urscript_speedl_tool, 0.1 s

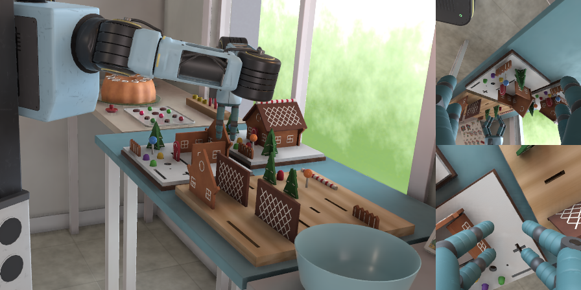R 46 395 1433, -1 100 0, -4 0 -100, 30, tips 19 -23 131, 19 23 131, -19 23 131, -19 -23 131. L -388 296 1638, 51 85 -14, 30 -3 95, 112, tips 19 66 131, 19 -66 131, -19 -66 131, -19 66 131. Base. Camera 1352, 2 29 96, 100 -6 0

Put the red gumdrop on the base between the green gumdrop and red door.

speedl(in_tool([0.231, 0.026, -0.027, 0.00, 0.00, 0.00]), a=5) # right
rq_move(186) # right
set_thumb([0.000, 0.000, 0.000]) # right
set_index([0.000, 0.000, 0.000]) # right
set_middle([0.000, 0.000, 0.000]) # right
set_ring([0.000, 0.000, 0.000]) # right
speedl(in_tool([0.000, 0.000, 0.000, 0.00, 0.00, 0.00]), a=5) # left
rq_move(0) # left
set_thumb([0.000, 0.000, 0.000]) # left
set_index([0.000, 0.000, 0.000]) # left
set_middle([0.000, 0.000, 0.000]) # left
set_ring([0.000, 0.000, 0.000]) # left
set_base([0.000, 0.000, 0.00])
